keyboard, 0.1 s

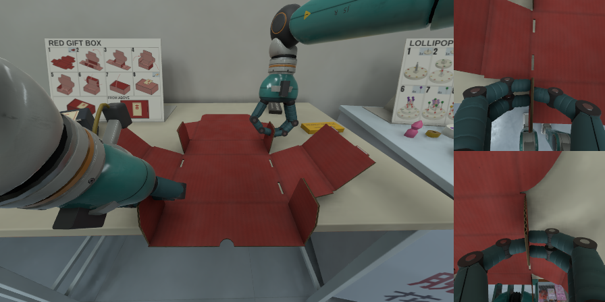R 119 198 354, -4 97 -22, 100 4 0, 0, tips 0 -10 128, 12 5 129, -12 5 130. L -118 200 160, 0 86 51, 100 0 0, 0, tips 0 10 129, 12 -5 130, -12 -5 130. Base. Head 0 35. Camera 245, 0 57 82, 100 0 0

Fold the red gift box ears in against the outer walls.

R> r1 s1 i3 L> r1 w2 k3
